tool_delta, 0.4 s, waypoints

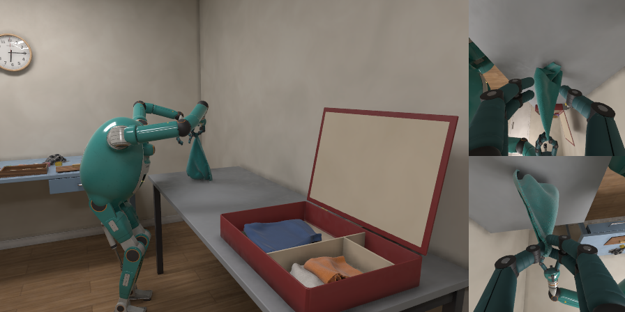R -249 281 2262, -23 81 55, -94 -3 -35, 0, tips 0 -6 142, 12 6 144, -12 6 144. L -363 372 2547, 27 78 -56, 93 -7 35, 39, tips 0 29 145, 12 -28 147, -12 -28 147. Base. Camera 608, 0 18 98, 100 0 0

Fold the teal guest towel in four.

R501504486498503492500t500518490i500484492m500485493 L500500500500500500501t500500500i500501500m500500500 B500500500
